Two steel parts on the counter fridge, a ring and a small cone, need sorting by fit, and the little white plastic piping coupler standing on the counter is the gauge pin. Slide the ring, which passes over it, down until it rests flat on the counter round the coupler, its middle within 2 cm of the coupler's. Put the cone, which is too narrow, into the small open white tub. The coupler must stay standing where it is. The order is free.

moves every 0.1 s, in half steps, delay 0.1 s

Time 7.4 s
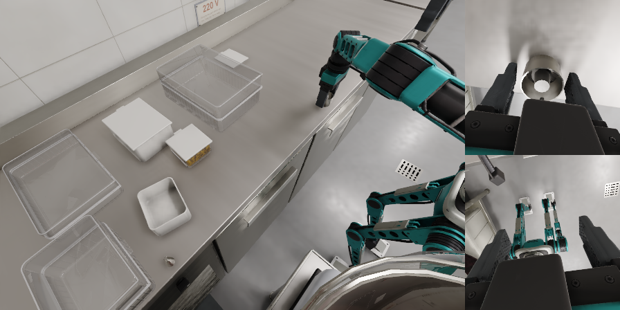C554 R623575407500600500568500573094e691536432 L579646414500600500568500573066e575568344

L499460498
L496432498
L490414493500496503500e501450484
L466418478499486508500e497442472
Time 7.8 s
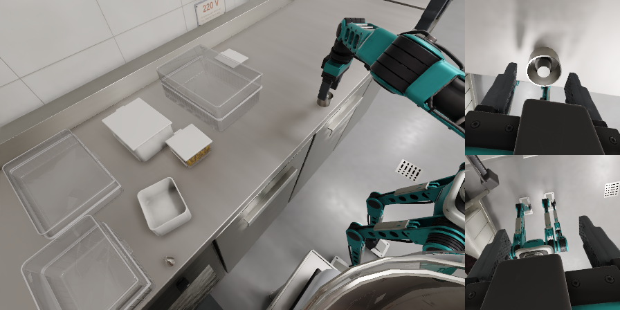C554 R623576407500600500568500573094e691536432 L578634413499600500568500573066e574563342

L441434461500476513465
L422458448498472514500
L412482441499472516500
L409494438499472516500
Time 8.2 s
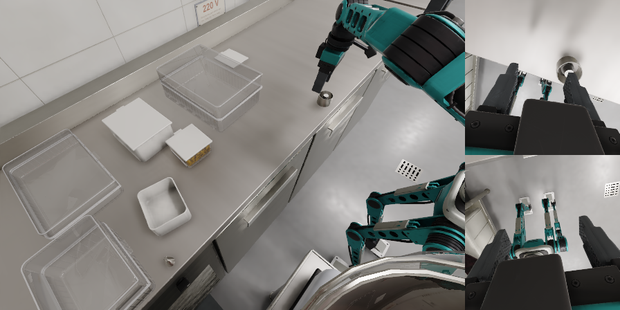C554 R623575407500600500568500573094e691536432 L564622404490599499553507584059e572552334

L409494438499472516500
L409494438498472517500
L409496438498472517500e475502456
L409496438499474518500e468516454
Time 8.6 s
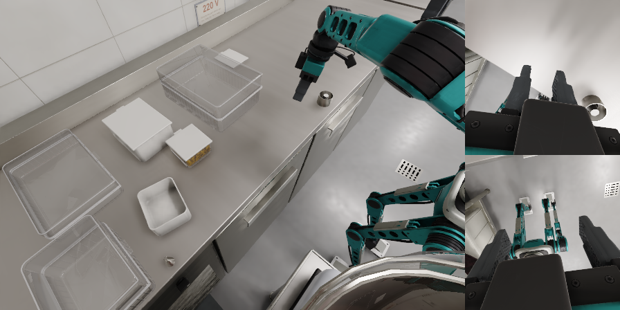C554 R623575407500600500568500573094e691536432 L544621390478597495533513594031e566549323

L409496438500474517500e471516454
L411494437499472516500e476518461
L411494437498472517500e481516467
L409494438498472517500e486512471
